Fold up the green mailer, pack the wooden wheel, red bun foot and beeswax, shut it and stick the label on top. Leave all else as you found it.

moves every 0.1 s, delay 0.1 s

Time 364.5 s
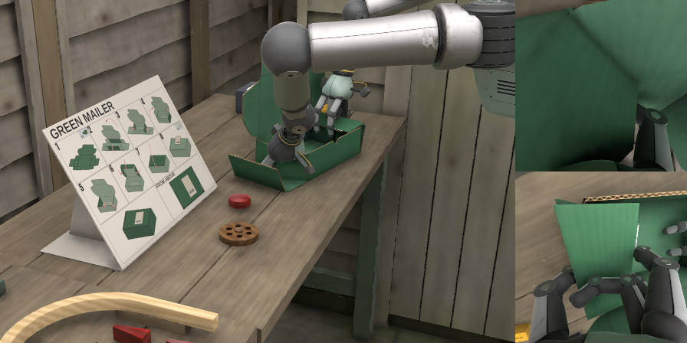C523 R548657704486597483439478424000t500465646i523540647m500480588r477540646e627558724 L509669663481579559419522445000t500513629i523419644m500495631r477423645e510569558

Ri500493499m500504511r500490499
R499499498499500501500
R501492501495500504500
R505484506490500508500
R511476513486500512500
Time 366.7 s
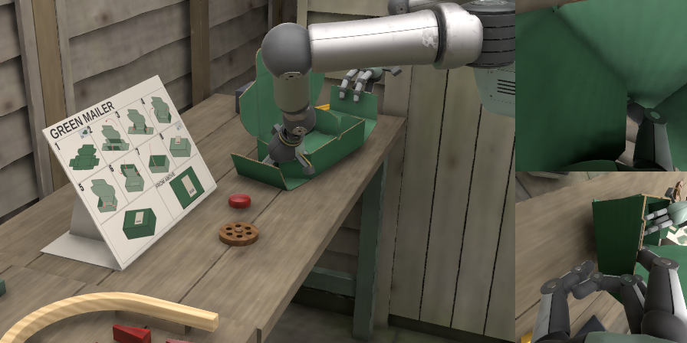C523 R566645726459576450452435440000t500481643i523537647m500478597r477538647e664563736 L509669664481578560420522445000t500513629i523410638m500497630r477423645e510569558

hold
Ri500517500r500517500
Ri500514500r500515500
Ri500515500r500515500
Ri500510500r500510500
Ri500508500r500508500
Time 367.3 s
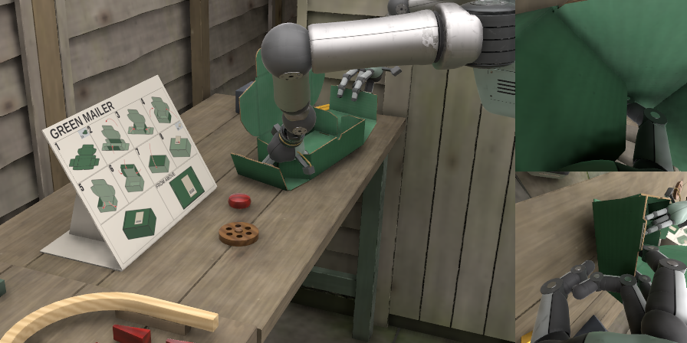C523 R566645726459576450452435440000t500481643i523553647m500478597r477553647e664563736 L509669664481578560420522445000t500513629i523410638m500497630r477423645e510569558

Ri500507500r500508500
Ri500507500r500507500
Ri500506500r500507500
Ri500506500r500507499
Ri500506500r500507499
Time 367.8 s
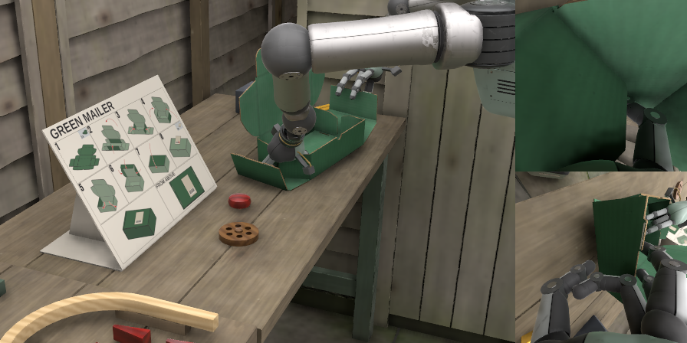C523 R566645726459576450452435440000t500483642i523564647m500478597r477565647e664563736 L509669664481578560420522445000t500513629i523410638m500497630r477423645e510569558

Ri500506499r500506499
Ri500506499r500506499
R500499500i500507499r500506499
R507493504504501497500i500506499r500506499 L502514496502504504500
R514488508508502494500i500506498r500505499e506482499 L503514497
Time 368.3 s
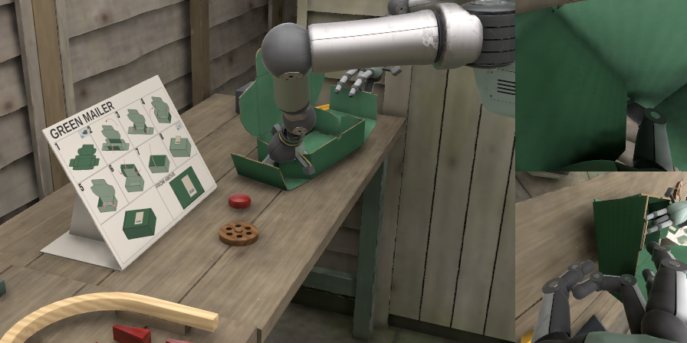C523 R566645726460577451452436440000t500481643i523574646m500478597r477575646e664563736 L509669664481578560420523445000t500513629i523410638m500497630r477423645e510569558

R514488510509501492500r500503499 L504514498502504504500
R511492510509501491500i500503499 L504514499502504504500
R506496508509500492500 L505514499502504504500
R504500505508500493500 L505514500502504504500
R502500502 L505514501503504504500i500507504
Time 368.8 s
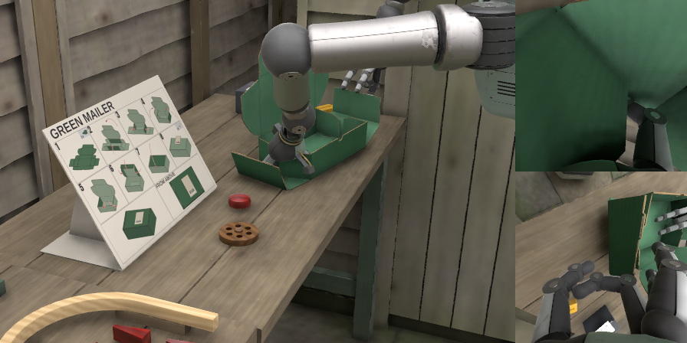C523 R573641732471589465443455432000t500481643i523579644m500478597r477579645e664555736 L510669665483578560418522448000t500513629i523411639m500496630r477423645e510569559

L505514501503504504500
hold
Li500507504
hold
hold
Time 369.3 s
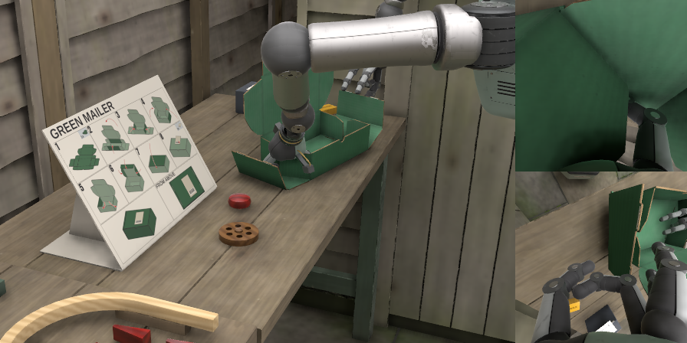C523 R573641732472590467442457431000t500481643i523579644m500478597r477579644e663554736 L511669666485578560416522450000t500513629i523413640m500496630r477423645e510569560

hold
hold
R500500500 Li500507504
hold
hold
R500500500
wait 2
R498500501500499500500 L501514497503500504500
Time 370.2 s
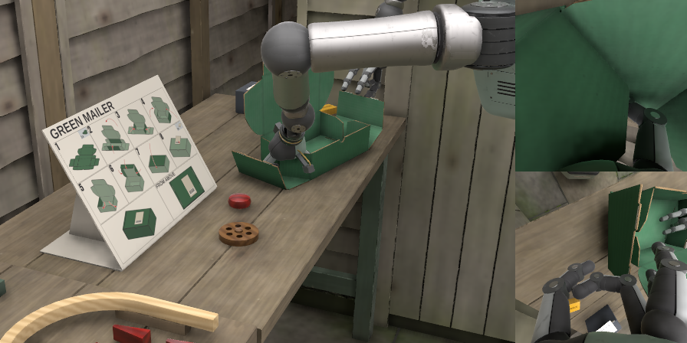C523 R573641732472590467442457431000t500481643i523579644m500478597r477579644e663554736 L511669666485579560416522450000t500513629i523414641m500496630r477423645e510569560

R497500502 L501514496503499505500
R497499502500499499500 L500514496502499505500
R497499502 L500514495502499505500
R496499502501498500500 L499513494502498505500
R497499502 L499513494502498505500
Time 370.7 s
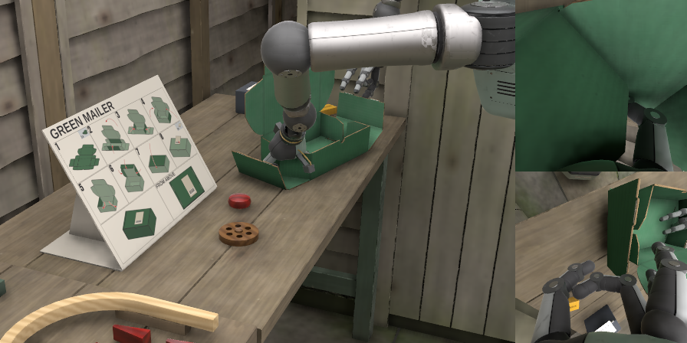C523 R572641734473591467443457430000t500481643i523579644m500478597r477579644e661553735 L510669665482579558417519448000t500512629i523412640m500496630r477423645e510569561

R498498501 Li500507504
hold
hold
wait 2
Rt500488501i500495502r500493502
Rt500491498i500494502
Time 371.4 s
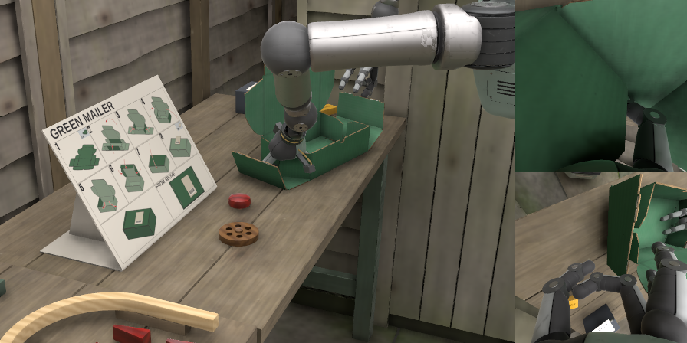C523 R571640734474591467444458429000t500481643i523579644m500478597r477579644e660553735 L510669665480579558418519446000t500512629i523411639m500496630r477423645e510569561

Ri500482506r500482506
Rt500498497i500483505r500482505
Ri500485504r500484504
Ri500490502r500490501
Ri500492500r500492500
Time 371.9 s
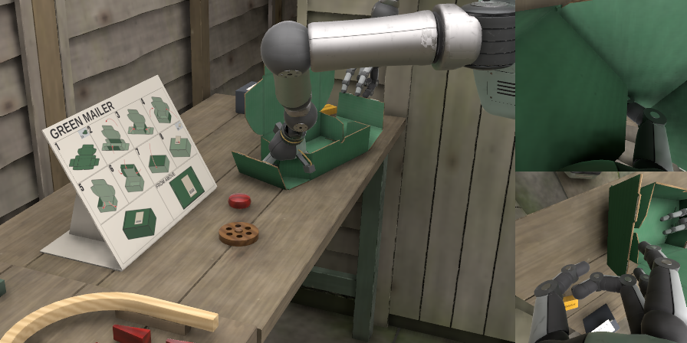C523 R571640734474591467444458429000t500473641i523561650m500478597r477559651e660553735 L510669665480579558418519446000t500512629i523411639m500496630r477423645e510569561

Ri500494500r500493500
Rt500498501i500494500r500493499
Rt500493503i500494499r500494499
Ri500494499r500494499
Ri500494499r500494499
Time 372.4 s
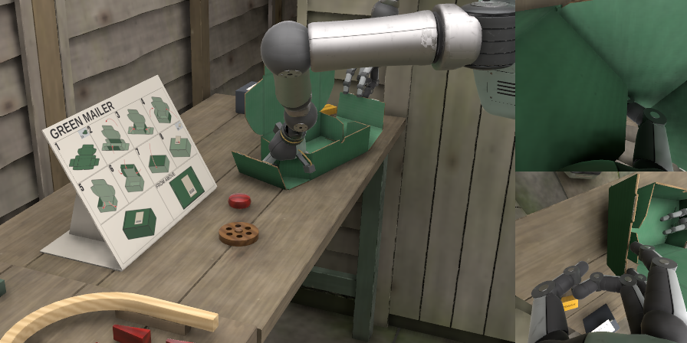C523 R571640734474591467444458429000t500471642i523550651m500478597r477547650e660553735 L510669665480579558418519446000t500512629i523411639m500496630r477423645e510569561

Ri500494499r500494498
Ri500494498r500494498
Ri500495498r500494498
Ri500495498
Ri500496498r500497499
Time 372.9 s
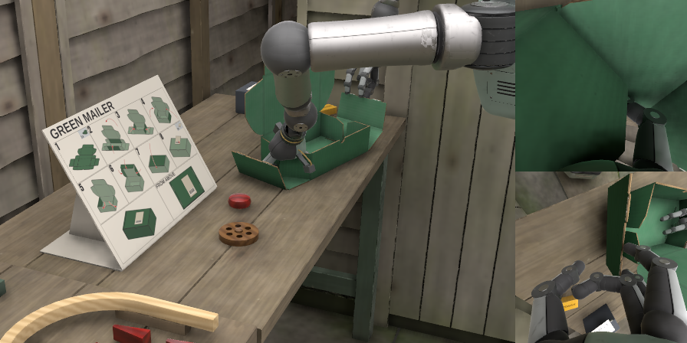C523 R571640734474591467444458429000t500466645i523540648m500478597r477539648e660553735 L510669665480579558418519446000t500512629i523411639m500496630r477423645e510569561

Ri500497499
R499496499 L501513496503501504500
R500489499 L502513496503502504500
R505488495499500498500 L502513497503503504500
R514494490498500495500 L502513497503503504500
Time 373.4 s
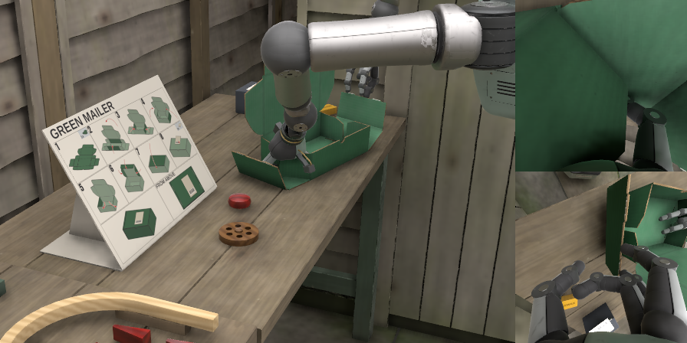C523 R571638734474591467444458429000t500466645i523536647m500478597r477536647e660552735 L510669665481579558417519447000t500512629i523411639m500496630r477423645e510569561

R517501488497500494500 L502513497503503504500
R514506489496500494500 L502513497503504504500
R509506492497500496500
R503503496
hold
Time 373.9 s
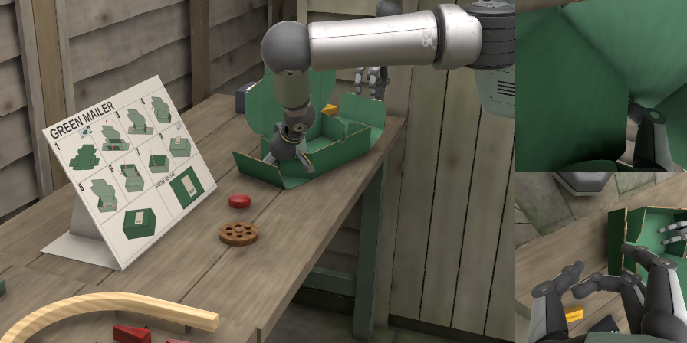C523 R579639729481591462440459431000t500466645i523536647m500478597r477536647e662552735 L510669665483579559416519449000t500512629i523412640m500496630r477423645e510569561

L501514496
hold
R501502501500500498500
R504505504499500496500
R503512503498501498500
R500521500496501501500
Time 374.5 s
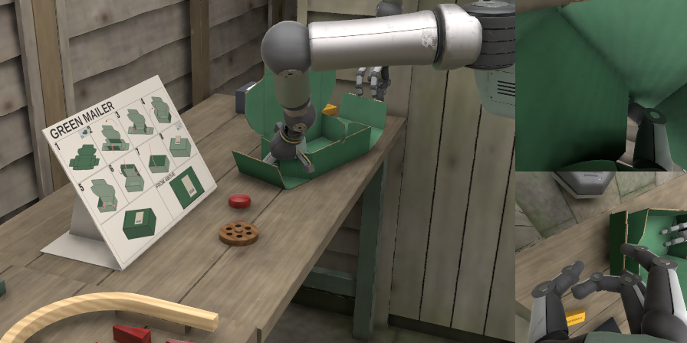C523 R580640730484591462439460431000t500466645i523536647m500478597r477536647e660552735 L510669665482579558416519449000t500512629i523413640m500496630r477423645e510569561

R495524494493501505500
R488523488489502509500 L501514496503503504500
R484520485486503511500e503525501
R482516483485503512500r500500501e503525499
R480512480485503513500e504527499
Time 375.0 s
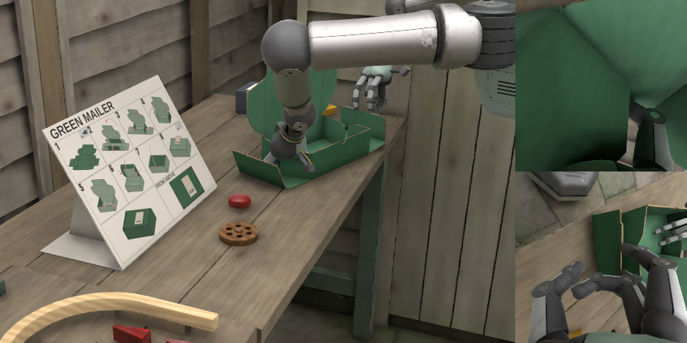C523 R576651726473581448442443442000t500466645i523536647m500478597r477536646e661563736 L511669666482580557416517449000t500512629i523414641m500496630r477423645e510568561

R478507478486503512500
R478501477487503511500
R478497478490502509500m500501500r500500499
R477495474494502508500t500502501 L501514497i500506503
R479493477499503506500t500505501
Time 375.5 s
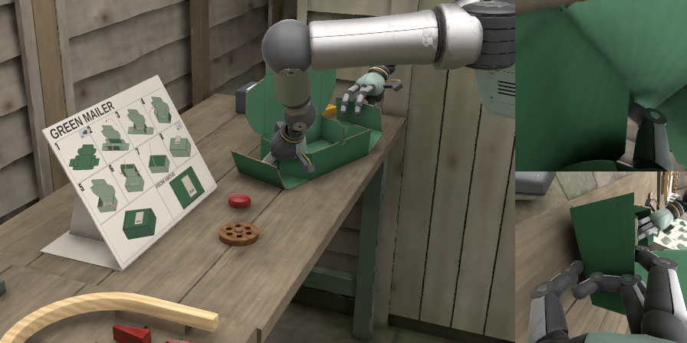C523 R565653715456558432454420461000t500463645i523536647m500478597r477537647e662575735 L511669665482580558415517450000t500512629i523415642m500496630r477423645e510569561

R483492479505503503500t500511500r500495499
R484495479509504500500t500518499m500499502r500490499
R486499480514504496500t500525497i500498500m500499503r500484499
R489504484519503491500t500529495i500496500r500485499
R492508487521501487500t500531493i500494500r500485500
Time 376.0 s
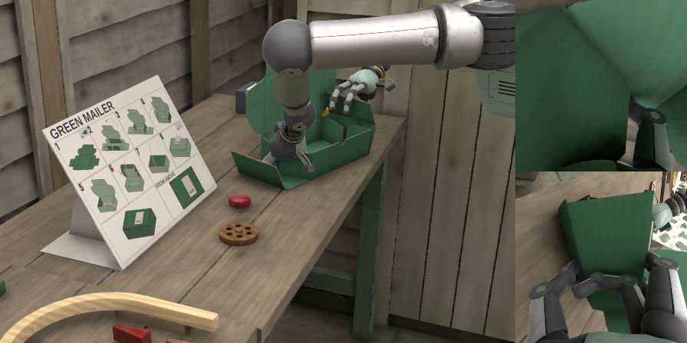C523 R557649707451566443452425454001t500459646i523538647m500478598r477542646e663574735 L511669665483580558415518450000t500512629i523416642m500496630r477423645e510569561

R493512489520500485500e462482495
R495511492514500489500e470486494
Rt500504499i500496500m500502499r500494501
Rt500506499i500493500m500503500r500492502
Rt500508499i500491500m500504501r500490502
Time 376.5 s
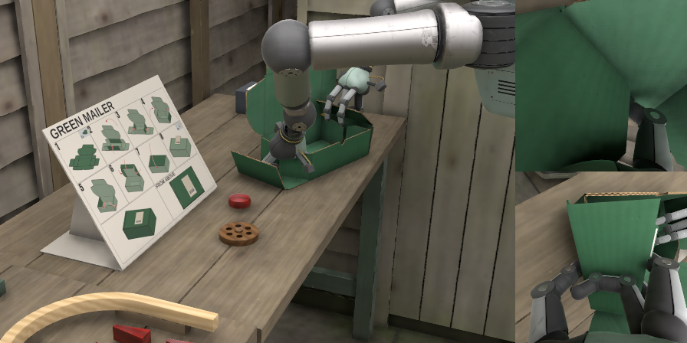C523 R555652704468589467438454436000t500463645i523539647m500477596r477539646e649565733 L510669665483580558415518450000t500512629i523415642m500496630r477423645e510568561

Rt500513498i500488499m500505504r500488501
Rt500517498i500487499m500505508r500484499
R498505497t500521497i500487499m500506511r500483498
hold
Rt500509500i500518500m500501506r500516500
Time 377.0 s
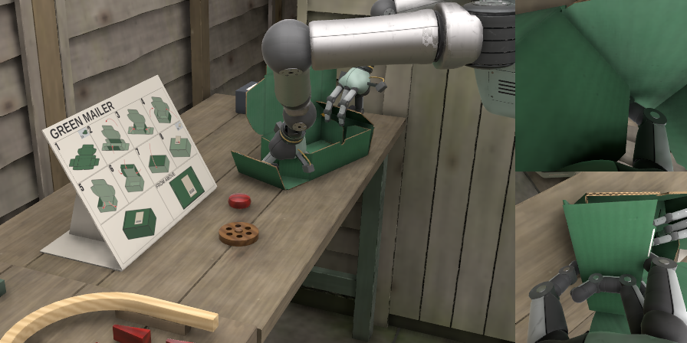C523 R555652705468589467438454436000t500461645i523535646m500478594r477537647e650565733 L510669665483580558415518450000t500512629i523415642m500496630r477423645e510568561

Rt500512500i500516501m500501508r500514501
Rt500516499i500518499m500502508r500518499
Rt500518498i500518497m500502508r500518497
Rt500518497i500518496r500518496
Rt500515496i500517496m500501504r500513497
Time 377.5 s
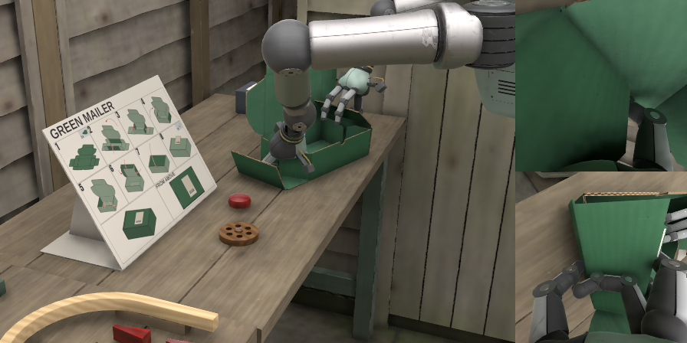C523 R555652704468589467439454436000t500467645i523557646m500478599r477559646e649566733 L510669665483580558415518450000t500512629i523415642m500496630r477423645e510568561

Rt500510496i500509499m500501500r500503501
Rt500503497i500499503m500500496r500494505
hold
hold
hold
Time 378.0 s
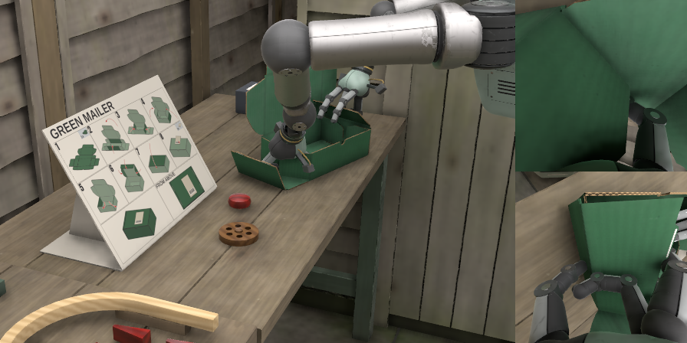C523 R555653704467588466439453436000t500469643i523573644m500478597r477574645e650566733 L510669665483580558415518450000t500512629i523415642m500496630r477423645e510568561

hold
hold
hold
R500500499498500501500
R501499500492499505500
R503498501485498511500i500503500m500501502r500502500
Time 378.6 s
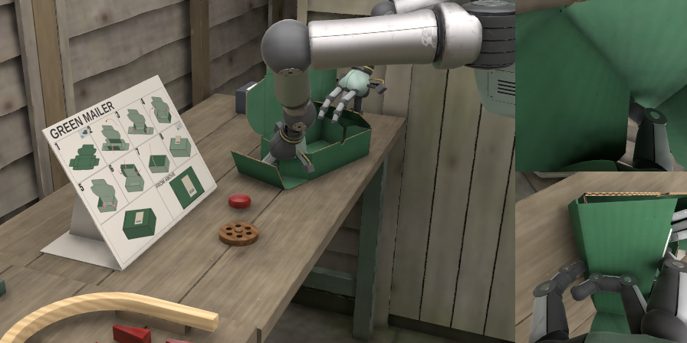C523 R555653704467588465439452437000t500468643i523570645m500478596r477571646e650566734 L510669665483580558415518450000t500512629i523415642m500496630r477423645e510568561

R504497503480498514500i500501501m500501503r500500501
R504497504478497515500i500500502m500500501r500497503
R503497503478498516500i500498502
R502497502480499514500i500498502r500493504
R500499501487500508500i500501501r500493504
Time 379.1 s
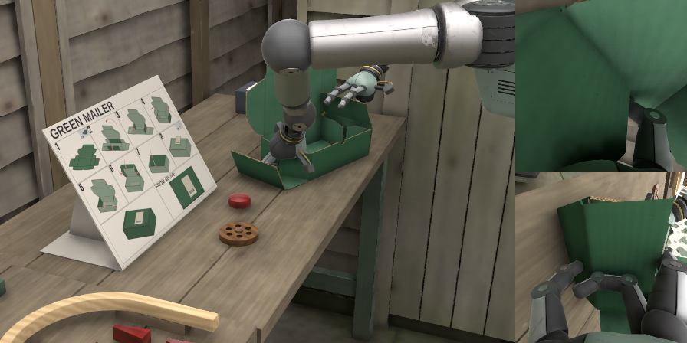C523 R557650705450561439458421455000t500462644i523575645m500479598r477578645e664576735 L510669665483580558415518450000t500512629i523415642m500496630r477423645e510568561

hold
hold
hold
hold
hold
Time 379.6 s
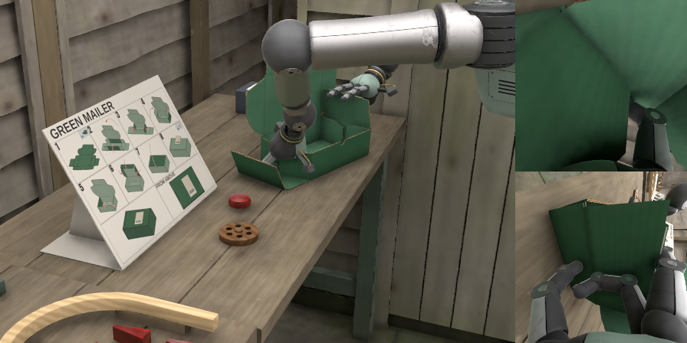C523 R557649706446551433465414463000t500463644i523579645m500479598r477580645e666580734 L510669665483580558415518450000t500512629i523415642m500496630r477423645e510568561

hold
hold
hold
Ri500504497r500502499
Rt500499500i500506497r500504498
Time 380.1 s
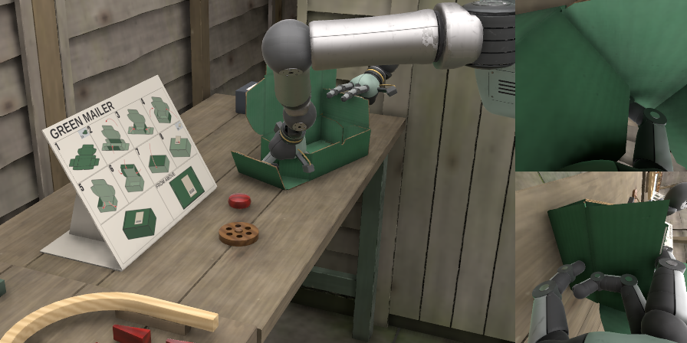C523 R557649706445550433465414463000t500466643i523579645m500479598r477580645e666580734 L510669665482580558415518450000t500512629i523415642m500496630r477423645e510568561

Rt500499500i500515491r500515491
Rt500499500i500517489r500516489
Ri500516489r500516488
Ri500511492r500512489
Ri500506495
